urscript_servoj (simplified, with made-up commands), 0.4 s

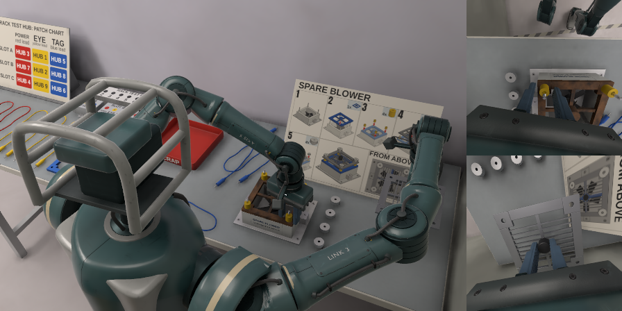R joints 101 35 -102 50 -79 91 -89, 608 -335 144, 1 1 -100, 97 22 1, 22. L joints 117 -9 -122 83 -54 62 -106, 416 -90 83, 0 0 -100, 0 100 0, 34. Torso joints 365. Base. Camera -224 -486 968, 56 50 -66, 62 -78 -7
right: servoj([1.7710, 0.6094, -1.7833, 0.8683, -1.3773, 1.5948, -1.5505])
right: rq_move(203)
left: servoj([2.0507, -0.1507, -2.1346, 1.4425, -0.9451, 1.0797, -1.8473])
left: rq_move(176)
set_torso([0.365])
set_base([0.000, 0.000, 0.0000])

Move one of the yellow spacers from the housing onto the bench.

right: servoj([1.7720, 0.6099, -1.7831, 0.8694, -1.3773, 1.5956, -1.5498])
right: rq_move(224)
left: servoj([2.0520, -0.1502, -2.1331, 1.4425, -0.9443, 1.0816, -1.8476])
left: rq_move(230)
